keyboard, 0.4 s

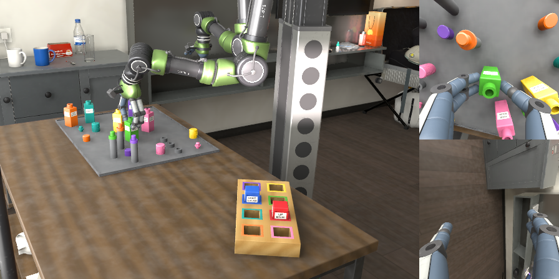R -66 454 2176, -33 77 54, -40 -63 66, 126, tips 0 -75 146, 12 74 147, -12 74 147. L -253 504 1449, 1 100 -2, -69 2 72, 32, tips 0 26 145, 12 -24 147, -12 -23 147. Base. Camera 574, 1 36 93, 100 -2 0

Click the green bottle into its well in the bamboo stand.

L> d4 r18 s4 x18 thumb 0 -10 -3 index 0 7 -2 middle 0 7 -2
